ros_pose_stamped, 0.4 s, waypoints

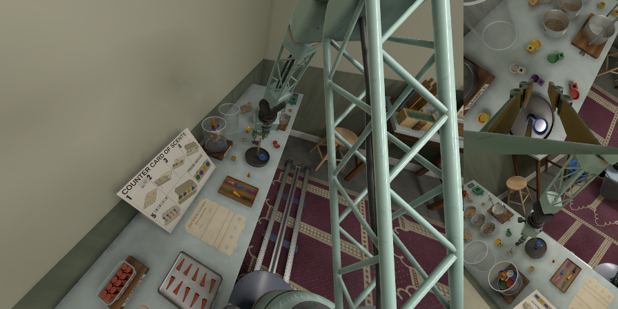R 800 406 102, 36 17 -92, 44 -90 1, 43. Base. Camera 50 244 781, 59 28 -76, 43 -90 0
pose: {position: {x: 0.7995, y: 0.4064, z: 0.1019}, orientation: {x: -0.954, y: -0.221, z: -0.200, w: 0.041}}
gripper: {position: 0.0432}
base: {forward: 0.0000, left: 0.0000, turn_left: 0.000}

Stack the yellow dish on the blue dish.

pose: {position: {x: 0.8468, y: 0.4368, z: 0.1106}, orientation: {x: -0.865, y: -0.380, z: -0.291, w: 0.150}}
base: {forward: 0.0001, left: 0.0000, turn_left: 0.000}
